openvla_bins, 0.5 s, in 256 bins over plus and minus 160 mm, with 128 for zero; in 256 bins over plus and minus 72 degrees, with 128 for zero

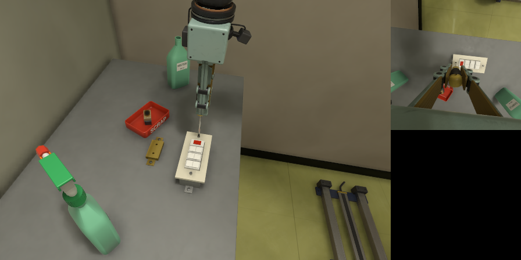R 23 -76 650, -5 67 74, -20 72 -66, 31. Base. Camera 631, 5 -67 -74

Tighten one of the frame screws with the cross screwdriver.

127 130 126 124 178 183 0 128 128 128
